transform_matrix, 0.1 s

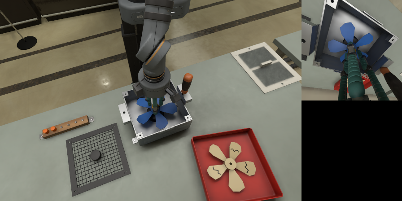R 482 -19 80, 0 0 -100, -99 16 0, 38. Base. Camera 807 -63 687, -50 4 -86, 15 99 -4
matrix: -0.159 -0.987 0.000 0.482 -0.987 0.159 0.001 -0.019 -0.001 0.001 -1.000 0.080; gripper: 0.038
base: 0.000 0.000 0.000

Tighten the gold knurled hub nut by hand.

matrix: 0.352 -0.936 -0.001 0.482 -0.936 -0.352 -0.001 -0.019 0.000 0.001 -1.000 0.079
